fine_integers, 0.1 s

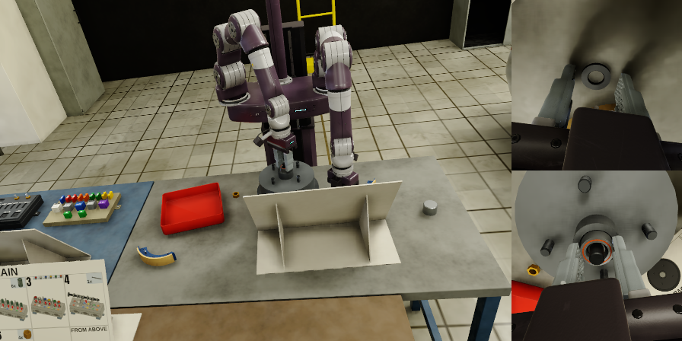R 370 2 1010, 0 0 -100, 69 72 0, 34. L 425 194 876, 0 0 -100, -68 -73 0, 46. Base. Camera 1538 94 1773, -82 -14 -55, -7 99 -15
37038,202,101005,-11716,-29132,57,3405,42489,19446,87629,29200,-11553,91,4588,0,0,0

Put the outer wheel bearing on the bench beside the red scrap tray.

36959,246,103122,-11719,-29132,61,9,42167,19033,89825,29212,-11560,96,4588,1,20,2
